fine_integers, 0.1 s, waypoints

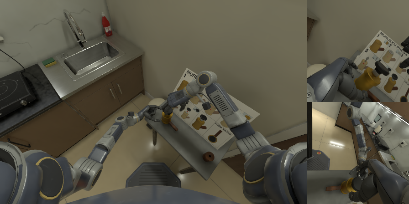R 417 -108 186, 0 0 -100, -17 99 0, 67, tips 15 6 124, 24 87 125, 6 87 125, -10 40 66, -22 39 59. L 460 -36 59, -16 -95 -25, -99 17 0, 49, tips 15 -3 124, 15 -91 126, 6 -43 74, -10 -41 66, -22 -39 59. Base. Head 0 57. Camera 104 0 763, 54 0 -84, 0 -100 0
41692,-10793,18592,-2628,31287,-42,6668,1483,564,12419,2393,8723,12536,597,8740,12539,-952,4020,6561,-2162,3880,5917,45955,-3568,5938,12527,-14863,9672,4885,1516,-316,12449,1515,-9053,12551,613,-4349,7391,-963,-4061,6558,-2172,-3885,5930,0,0,0,11,9995

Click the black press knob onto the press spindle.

36779,-13816,19836,-2645,31385,-3,6701,1491,579,12421,2387,8703,12537,614,8786,12541,-957,4009,6607,-2145,3882,5922,46593,549,8591,12477,-14973,9601,4881,1524,-326,12452,1519,-9058,12550,615,-4361,7382,-968,-4063,6578,-2154,-3887,5935,4,2,0,84,9959
